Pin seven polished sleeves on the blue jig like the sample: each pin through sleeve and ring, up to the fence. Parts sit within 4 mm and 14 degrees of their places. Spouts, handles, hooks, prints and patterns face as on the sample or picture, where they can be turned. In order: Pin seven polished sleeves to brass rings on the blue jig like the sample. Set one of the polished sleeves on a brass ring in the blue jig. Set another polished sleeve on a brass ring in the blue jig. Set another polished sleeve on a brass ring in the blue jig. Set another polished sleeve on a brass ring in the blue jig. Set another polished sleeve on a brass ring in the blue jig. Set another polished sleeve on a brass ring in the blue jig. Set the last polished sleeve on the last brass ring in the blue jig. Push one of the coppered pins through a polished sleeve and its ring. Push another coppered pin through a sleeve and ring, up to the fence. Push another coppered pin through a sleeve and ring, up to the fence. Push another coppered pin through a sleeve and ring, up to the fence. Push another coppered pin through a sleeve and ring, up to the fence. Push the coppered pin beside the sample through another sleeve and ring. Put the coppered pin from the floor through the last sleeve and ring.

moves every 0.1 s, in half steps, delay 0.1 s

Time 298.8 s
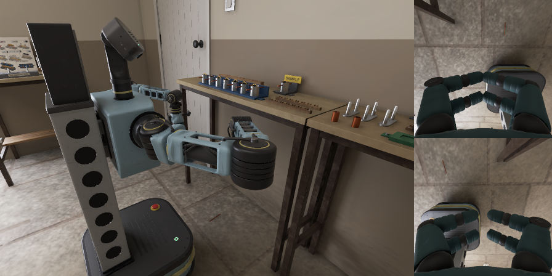C525 R526626423499600500557500418011t519486609i519514609m481514609r481486609e522562347 L454626526500600500557500418000t519506609i519493609m481493608r481506608e382565548

R500536500e500538500 L499536499e500538500
R500538500e500540500 L499538499e500540500
R500544500e501546501 L499544499e500546500
R499544499e500546500 L497546500e500546500
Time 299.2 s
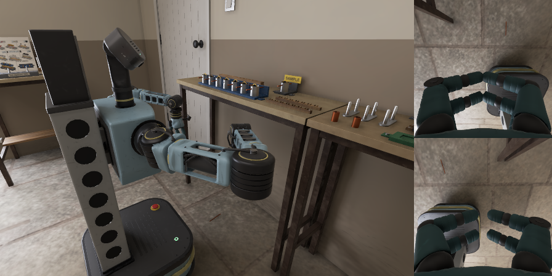C525 R526632423500600500557500418011t519486609i519514609m481514609r481486609e522568347 L454632526500600500557500418000t519506609i519493609m481493608r481506608e382572548

R499544499e500544500 L499542501e500544500
R499544499e500544500 L500544500i500501499e500544500
R500546500e501546501 L500546500e501546501
R500544500e501544501 L500544500e501546501
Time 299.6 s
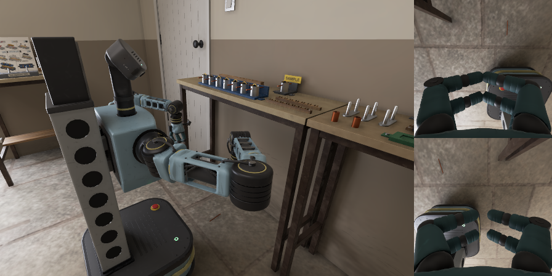C525 R526640423500600500557500418011t519486609i519514609m481514609r481486609e522576347 L454641526500600500557500418000t519506609i519493609m481493608r481506608e381579548

R500542500e501542501 L499542499e501542501
R499536499e500538500 L499538499e501540501
R499536499e500538500 L499536499e501538501
R499538499e500538500 L500536500e500538500
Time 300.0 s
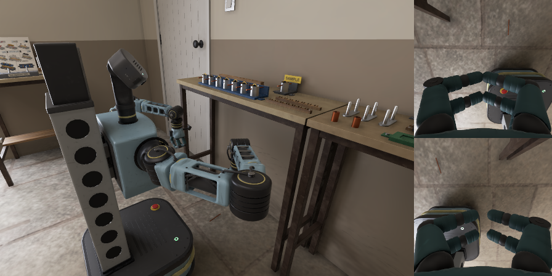C525 R526648423500600500557500418011t519486609i519514609m481514609r481486609e522583347 L454648526500600500557500418000t519506609i519493609m481493608r481506608e381587548

R500536500e500540500 L500536500e501538501
R500540500e500544500 L500540500e501542501
R499548501e501548501 L499548499e500546500
R497548500e501548501 L499548499e500550500
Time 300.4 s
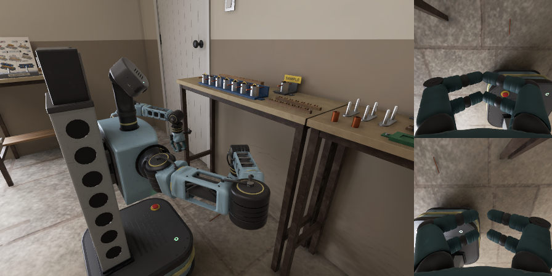C525 R526654423500600500557500418011t519486609i519514609m481514609r481486609e522590347 L454654526500600500557500418000t519506609i519493609m481493608r481506608e382593548

R499544499e500544500 L499544499e500546500
R499540499e500540500 L500540500e500542500
R500540500e500540500 L500540500e500540500
R500542500e500544500 L500544500e501544499
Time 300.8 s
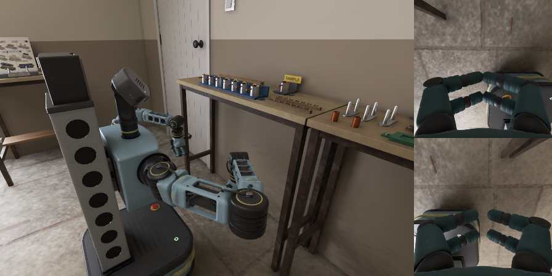C525 R526662423500600500557500418011t519486609i519514609m481514609r481486609e522597347 L454662526500600500557500418000t519506609i519493609m481493608r481506608e381601548

R500552500e500552500 L499552499e500552500
R499556499e500558500 L499556499e500556500
R500560500e501560501 L499560499e500560500
R500556500e500558500 L500556500i500502498e500558500
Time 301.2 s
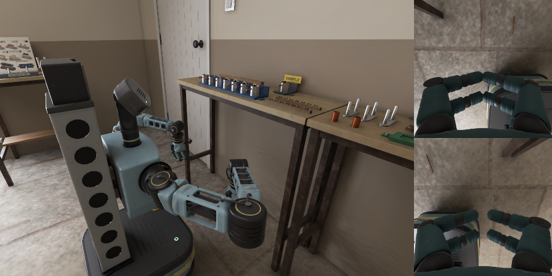C525 R526669423500600500557500418011t519486609i519514609m481514609r481486609e522606347 L454669526500600500557500418000t519506609i519493609m481493608r481506608e382609548

R500556500e500558500 L499556501e500558500
R499556499e500558500 L500556500e500558500
R499556499e500558500 L500556500i500502499e500558500
R499554499e500556500 L500554500e500558500
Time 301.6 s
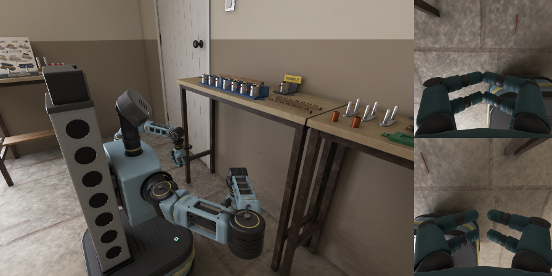C525 R526680423500600500557500418011t519486609i519514609m481514609r481486609e522615347 L454680526500600500557500418000t519506609i519493609m481493608r481506608e381619548

R500556500e500556500 L500554500e500556500
R500556500e501556501 L499556499e500556500
R500552500e501552501 L499552499e500552500
R500544500e500546500 L499546499e500546500
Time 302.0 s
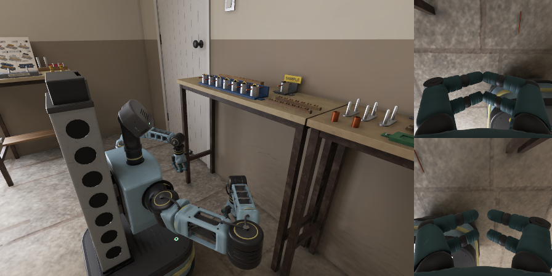C525 R526688423500600500557500418011t519486609i519514609m481514609r481486609e522625347 L454688526500600500557500418000t519506609i519493609m481493608r481506608e382628548

R499538499e500544500 L500538500e500544500
R500530500e499542499 L500530500e500540500
R499522499e500532500 L500522500e500532497
R500514500
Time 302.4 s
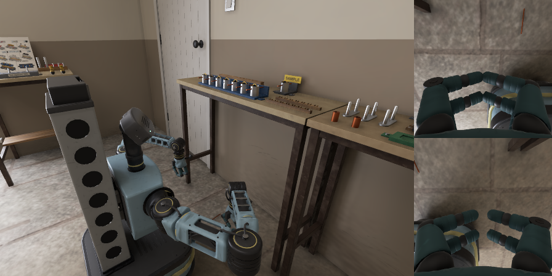C525 R526696423500600500557500418011t519486609i519514609m481514609r481486609e522632347 L454696526500600500557500418000t519506609i519493609m481493608r481506608e381636548

hold
R500502500
hold
hold
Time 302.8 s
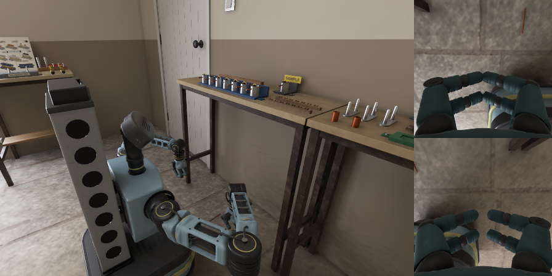C525 R526698423500600500557500418011t519486609i519514609m481514609r481486609e521635347 L454698526500600500557500418000t519506609i519493609m481493608r481506608e381638548

L504502499t500500499
L513504493t500503500i500498500m500498500r500502500
L534512483500498500500t500508500i500493500m500494500r500507500
L558524474500496500500t500509501i500491501m500492501r500509501
L582546464500494500500
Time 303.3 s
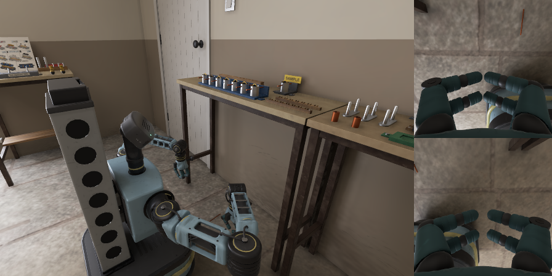C525 R526698423500600500557500418011t519486609i519514609m481514609r481486609e522635347 L457699524499600500558500418005t519511609i519490609m481490608r481510608e384638549

L598566457501494499500i500496500
L606584451500494497500t500501500m500498500
L611594447500494497500e632538480
L611598447500494497500e629540468
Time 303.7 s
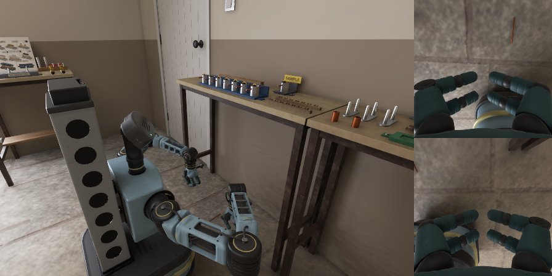C525 R526698423500600500557500418011t519486609i519514609m481514609r481486609e522635347 L473710517499600500560501420015t519516609i519484609m481485609r481515609e403641549

L611598447500494497500t500499500i500501500
L611598450501494496500
L606598451501494496500
L589600460501494496500
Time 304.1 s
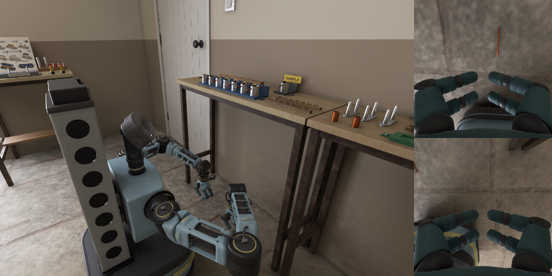C525 R526698423500600500557500418011t519486609i519514609m481514609r481486609e521635347 L492727509498600500563501423014t519515609i519485609m481485609r481516609e425648543

L570598468
L543590481
L521578490
L509554497
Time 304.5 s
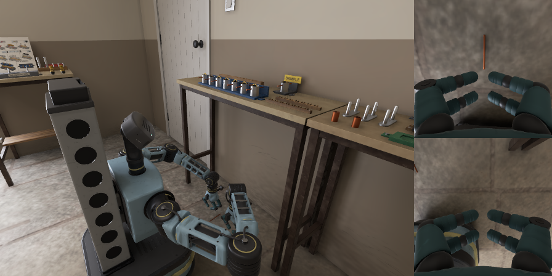C525 R526698423500600500557500418011t519486609i519514609m481514609r481486609e521635347 L503743504499600500565501424014t519515609i519485609m481485609r481516609e438658532

L501534499
L500516500
hold
hold
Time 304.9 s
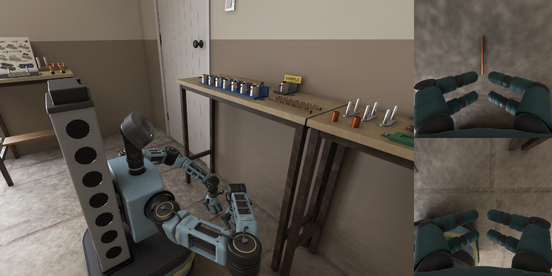C525 R526698423500600500557500418011t519486609i519514609m481514609r481486609e521635347 L503748504500600500565500424014t519515609i519485609m481485609r481516609e439662530

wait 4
L501500501
hold
hold
L500498500
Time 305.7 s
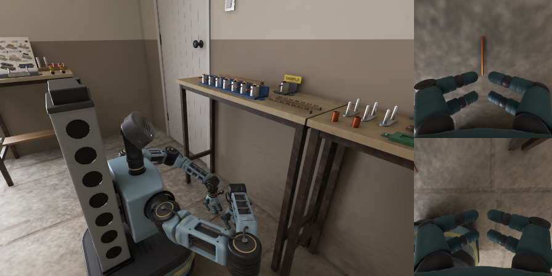C525 R526698423500600500557500418011t519486609i519514609m481514609r481486609e521635347 L504749504500600500565500424014t519515609i519485609m481485609r481516609e439662530

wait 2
L499500501
L497502503
L497516503
L499532501
L500552500
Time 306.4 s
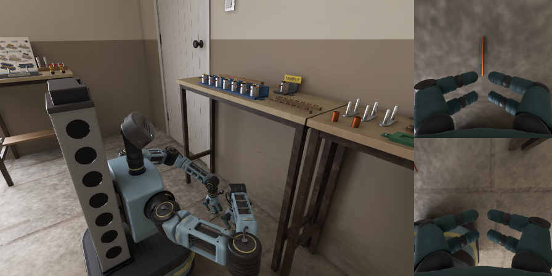C525 R526698423500600500557500418011t519486609i519514609m481514609r481486609e521635347 L503749504500600500565500424014t519515609i519485609m481485609r481516609e439662530

L500562500
L500554500
L499538499
L500520500
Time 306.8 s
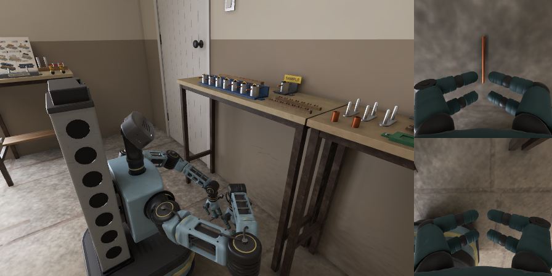C525 R526698423500600500557500418011t519486609i519514609m481514609r481486609e521635347 L503758504500600500565500424014t519515609i519485609m481485609r481516609e440667526

hold
hold
hold
L500506500
L499514499
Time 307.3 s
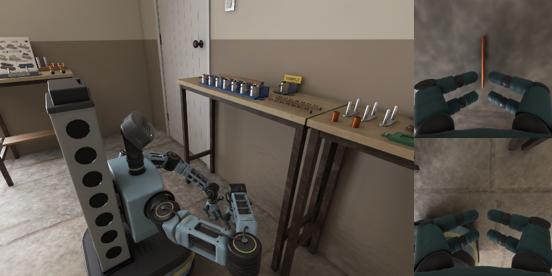C525 R526698423500600500557500418011t519486609i519514609m481514609r481486609e521635347 L503761504500600500565500424014t519515609i519485609m481485609r481516609e440668525

L499522499
L499524501
L499524501
L499520501
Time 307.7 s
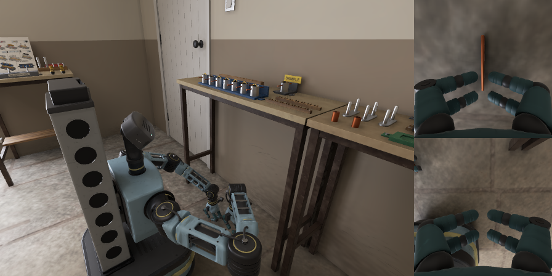C525 R526698423500600500557500418011t519486609i519514609m481514609r481486609e521635347 L503764504500600500565500424014t519515609i519485609m481485609r481516609e441670523

L500514500
L500508500
hold
hold
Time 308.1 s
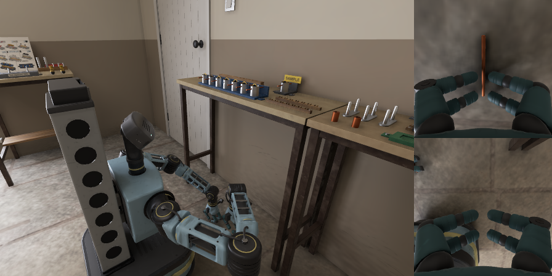C525 R526698423500600500557500418011t519486609i519514609m481514609r481486609e521635347 L503767504500600500565500424014t519515609i519485609m481485609r481516609e441671522

L500500500
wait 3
L500500500
L499502499
L499504499
L500506500
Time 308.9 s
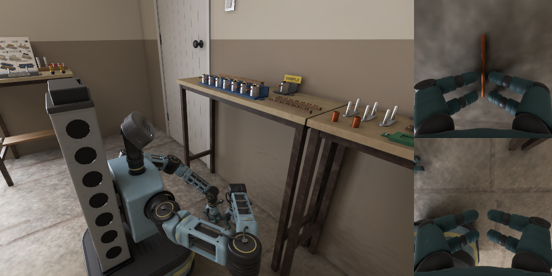C525 R526698423500600500557500418011t519486609i519514609m481514609r481486609e521635347 L503768504500600500565500424014t519515609i519485609m481485609r481516609e441672522

L500506500
L500498500
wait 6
Lt500495500i500505500m500505500r500495500
hold
